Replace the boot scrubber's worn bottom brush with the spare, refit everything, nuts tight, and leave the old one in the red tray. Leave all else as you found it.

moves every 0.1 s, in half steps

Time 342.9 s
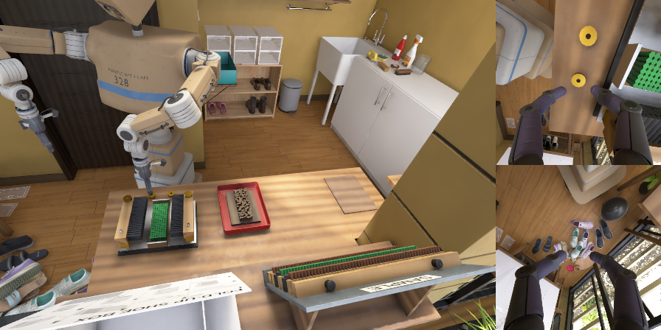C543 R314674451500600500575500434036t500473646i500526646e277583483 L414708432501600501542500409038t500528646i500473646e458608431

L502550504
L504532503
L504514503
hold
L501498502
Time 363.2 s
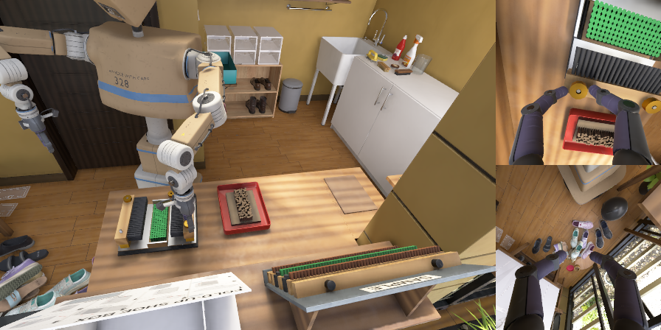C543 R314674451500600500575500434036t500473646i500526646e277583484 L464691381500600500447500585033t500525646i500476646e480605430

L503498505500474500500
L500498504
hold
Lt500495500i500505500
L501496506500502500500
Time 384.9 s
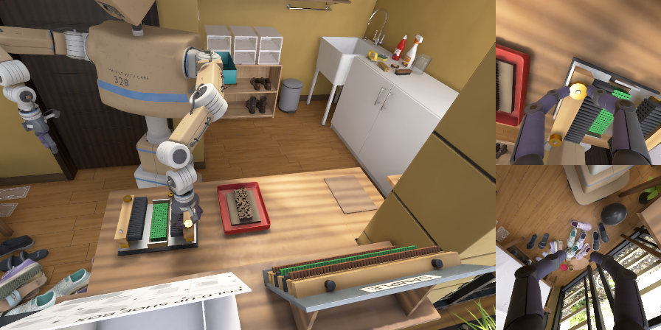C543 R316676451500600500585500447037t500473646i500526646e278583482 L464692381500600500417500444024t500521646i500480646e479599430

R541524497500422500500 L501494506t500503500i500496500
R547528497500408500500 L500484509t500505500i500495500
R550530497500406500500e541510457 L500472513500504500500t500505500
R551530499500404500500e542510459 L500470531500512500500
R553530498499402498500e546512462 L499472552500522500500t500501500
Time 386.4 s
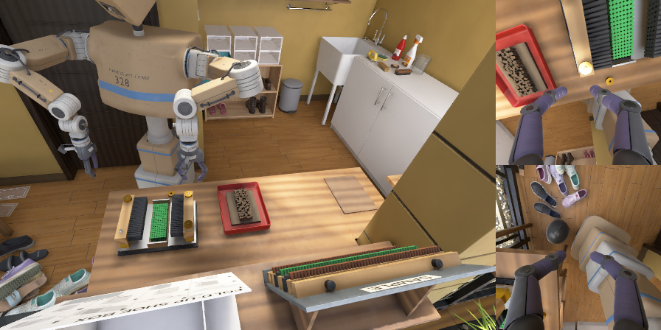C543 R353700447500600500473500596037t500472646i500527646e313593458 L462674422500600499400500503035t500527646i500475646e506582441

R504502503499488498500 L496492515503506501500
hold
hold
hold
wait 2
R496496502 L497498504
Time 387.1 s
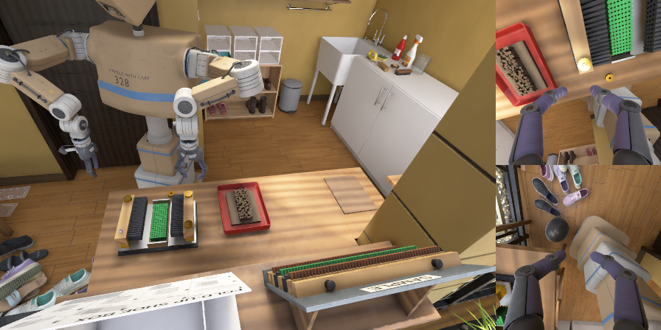C543 R353700447500600500470500595037t500472646i500527646e313594457 L462674423500600500400500505035t500527646i500475646e506581442

L496498502
R496498502
hold
hold
hold
B500502507
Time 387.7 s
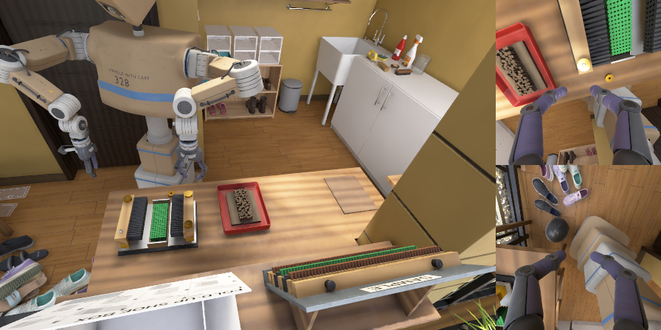C543 R353700447500600500470500595037t500472646i500527646e313594458 L461674423500600501400500505035t500527646i500475646e506582441

B500506518
B500510531
B499513544
B499516554
B499519564
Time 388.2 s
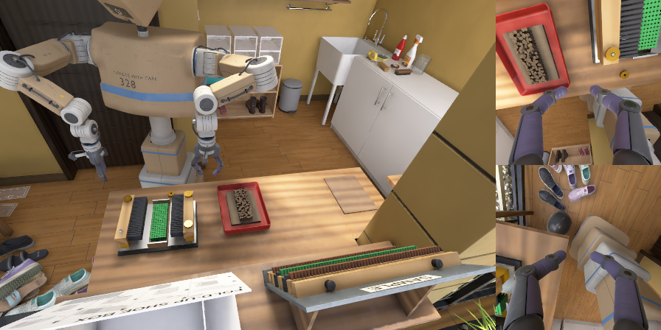C543 R368700441501600500458500591037t500472646i500527646e327594446 L479674430500600500400500492035t500527646i500475646e521581455

B499521571
B498522574
B498523576
R497498504498500501500 B498524577
B498523574
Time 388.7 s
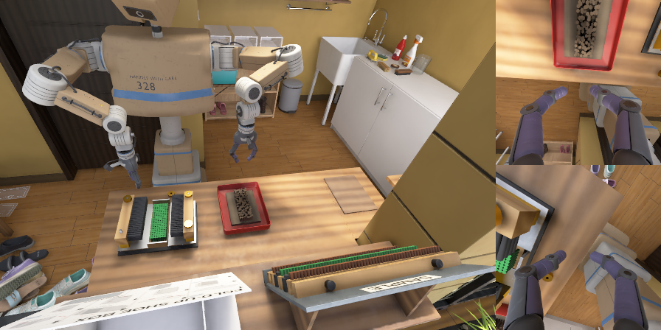C543 R407700434500600500433500574037t500472646i500527646e371594426 L516674457499600500407499462035t500527646i500475646e550581497

B498521568
B499518561
B499515552
B499513542
B500509529
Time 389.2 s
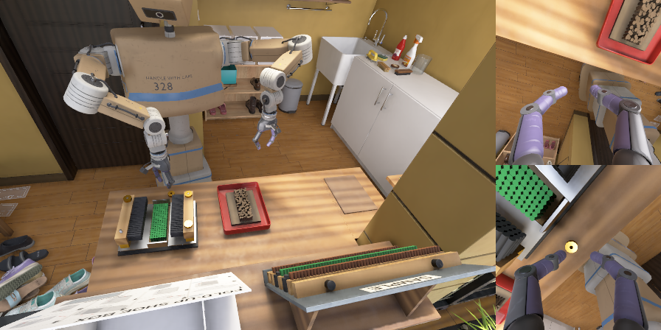C543 R431700436500600500420500561037t500472646i500527646e393594421 L533674479499600500416499446035t500527646i500475646e559581520

B500505516
hold
hold
hold
hold
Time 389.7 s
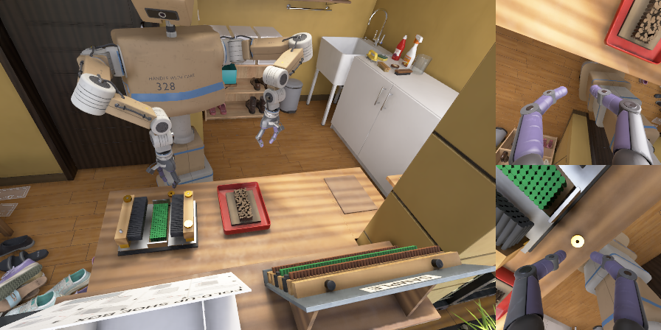C543 R434700436500600500419500558037t500472646i500527646e397594421 L535674482500600500417500444035t500527646i500475646e560581524

hold
R497520499e499526498
R496544496e494554496
R494556496
R495556498e499560503
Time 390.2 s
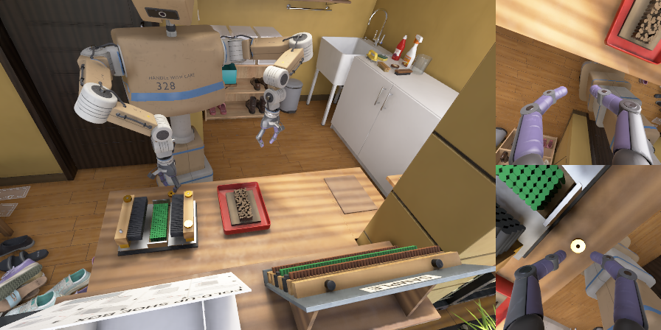C543 R434708436500600500419500558037t500472646i500527646e396602420 L536674482499600500417500444035t500527646i500475646e560581524

R497546499e496548502
R497532499e496534502
R496514502e498516501
Re498508501
hold
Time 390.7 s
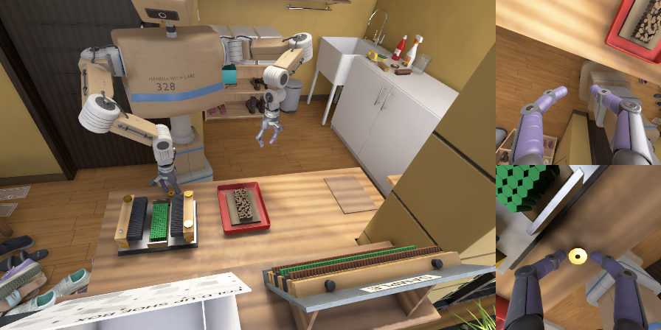C543 R434716436500600500419500558037t500472646i500527646e396610421 L536674482499600500417500444035t500527646i500475646e560582524

hold
Rt500504500i500496500
hold
Rt500504500i500496500
Rt500504500i500496500
Rt500504500i500496500
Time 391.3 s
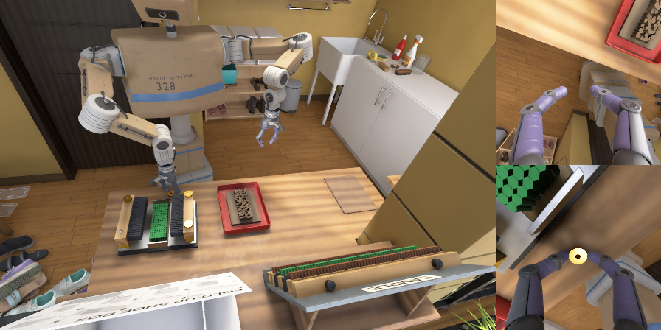C543 R434716436500600500419500558027t500478646i500522646e396610421 L536674482499600500417500444035t500527646i500475646e560581524

Rt500504500i500496500
Rt500499500i500499500
Rt500504499i500492498
Rt500509497i500485495
Rt500513495i500481492
R498494501i500483493
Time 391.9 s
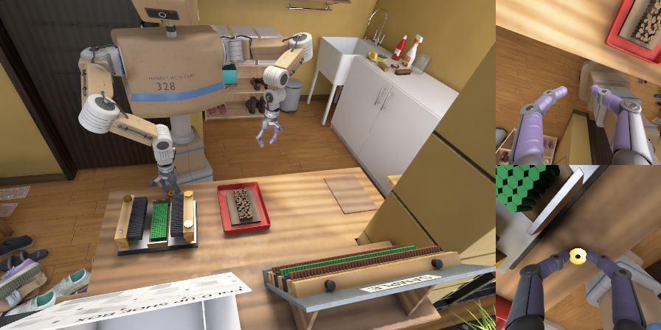C543 R434716436500600500419500558022t500480645i500519646e396610421 L536674482499600500417500444035t500527646i500475646e560581524

R498470501500498500500t500514495i500482493
R497442499
R493418490500494500500
R487402478500486500500
R475410454500472500500
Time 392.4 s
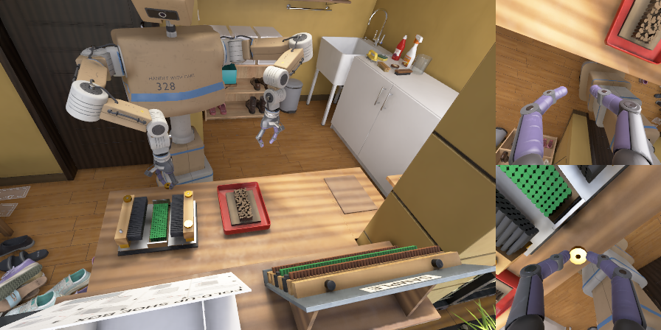C543 R432697432500600499414501551022t500480645i500519646e392598419 L536674482499600500417500444035t500527646i500475646e560581524

R466424432501458502500
R459450418503448501500
R456468408500444500500
R453478401500440500500
R451480402500438500500e468492498
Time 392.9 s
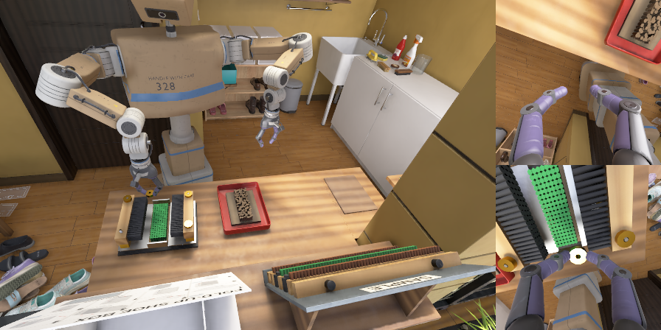C543 R421687408500600501400500504022t500480645i500519646e378587417 L536674482499600500417500444035t500527646i500475646e560581524

R451482402500438500500e471506496
R452482403498438501500e480514496
R452482403498438501500e496514497
R453482405498438501500e508514498
R459484418497446499500
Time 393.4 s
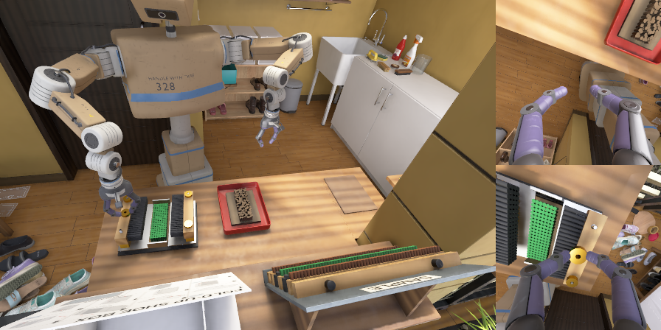C543 R409683382500600501413500451022t500480645i500519646e373589416 L536674482499600500417500444035t500527646i500475646e560582524

R468488436497458499500
R481500462498474501500
R492514484498488501500
R497512499
hold
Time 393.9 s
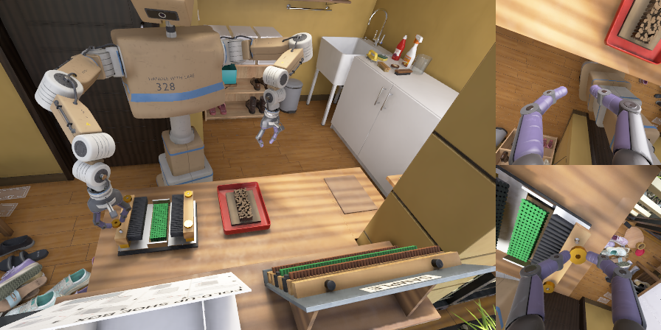C543 R406685374500600500422500438022t500480645i500519646e377591416 L536674482499600500417500444035t500527646i500475646e560582524

hold
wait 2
R500498504
R501498506
hold
hold
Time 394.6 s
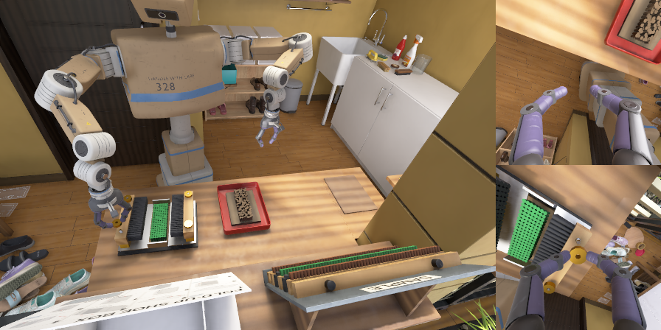C543 R406685375500600500422500438022t500480645i500519646e376591416 L536674482499600500417500444035t500527646i500475646e560582524

hold
R501498502500494500500
R504500498500488500500
R504502496500484500500
R504502496500482500500
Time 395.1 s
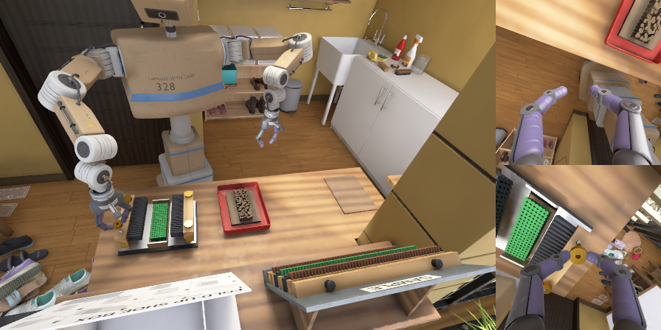C543 R407685373500600500428500431022t500480645i500519646e379591416 L536674482499600500417500444035t500527646i500475646e560582524

R504502496500480500500
R504504496500482500500
R503506496500486500500
R502506499499490498500
R499506503
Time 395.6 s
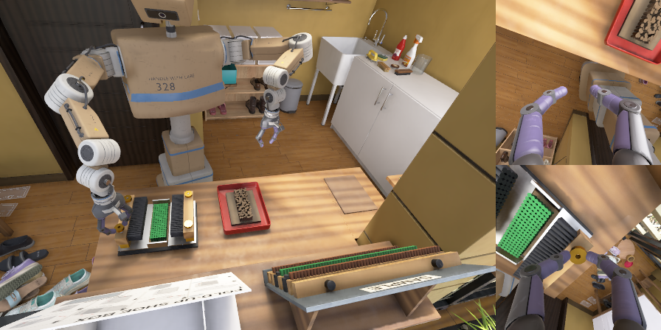C543 R409687372500600500437500422022t500480645i500519646e382593417 L536674482499600500417500444035t500527646i500475646e560582524

R497506504
R497506504
R497508504
R499508503
R499504503
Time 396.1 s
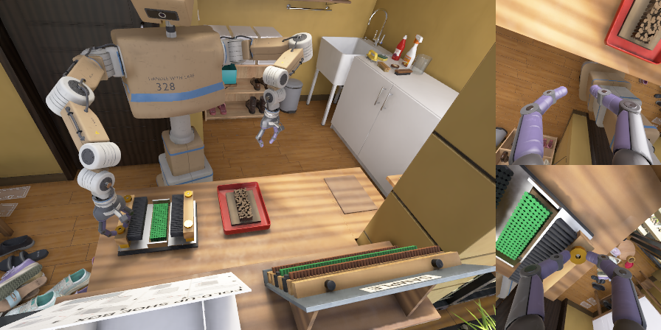C543 R409690372500600500437500422022t500480645i500519646e382595417 L536674482499600500417500444035t500527646i500475646e560582524

hold
hold
R497498504500550500500
R498498505500600500500
R498498505500618500500
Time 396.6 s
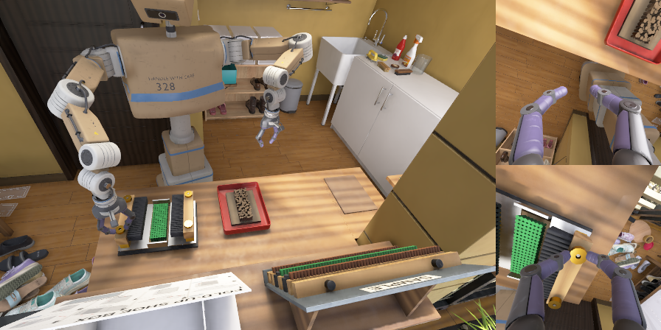C543 R409690372500600500409500459022t500480645i500519646e382597416 L536674482499600500417500444035t500527646i500475646e560582524

R497498504500618500500
R498498505500622500500
R498498505500622500500
R498498505500622500500
R498498505500618500500e521516503
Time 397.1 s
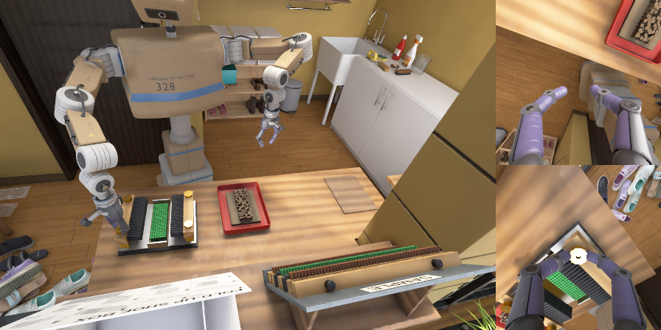C543 R409690372500600500423500564022t500481645i500519646e382602417 L536674482499600500417500444035t500527646i500475646e560582524

R498498505500622500500e519510502
R498498505500622500500e513504500
R498498505500622500500e511504499
R497498504500622500500e512504501
R498498505500620500500e510504502
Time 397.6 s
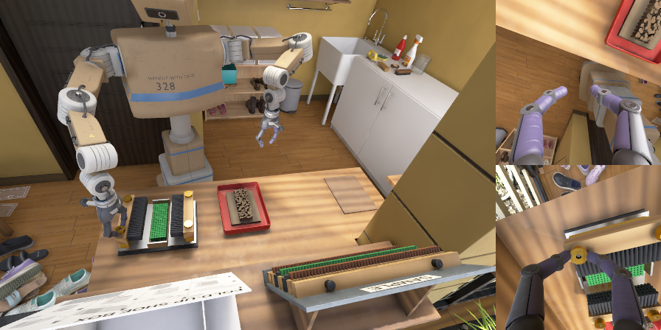C543 R409690372500600500524500597022t500481645i500520646e384603417 L536674482499600500417500444035t500527646i500475646e560581524

R498498505500622500500e510502502
R497498504500622500500e512500501
R499498503500620500500
R500498504500622500500e510504502
R498498505499624498500
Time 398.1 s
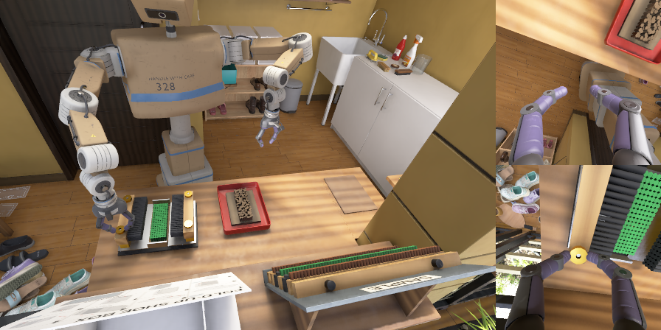C543 R409690372500600500598500521022t500481645i500519646e385603417 L536674482499600500417500444035t500527646i500475646e560582524

R497498504498624501500e505500502
R497498504500622500500
R499498503500622500500e513504503
R497498504500624500500e506500504
R497498504498620501500
